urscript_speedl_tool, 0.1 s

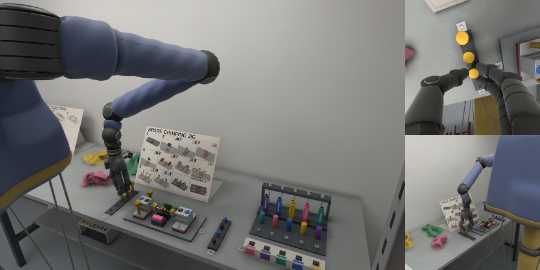R -390 669 1011, -1 100 0, 70 1 -71, 13, tips 0 -19 176, 15 16 178, -15 17 178. Base. Camera 1543, -1 38 92, 100 3 0

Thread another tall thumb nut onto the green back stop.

speedl(in_tool([0.000, 0.000, 0.000, 0.00, 0.00, 0.00]), a=5)
rq_move(255)
set_thumb([0.000, 0.000, 0.000])
set_index([0.000, 0.000, 0.000])
set_middle([0.000, 0.000, 0.000])
set_base([0.000, 0.000, 0.00])
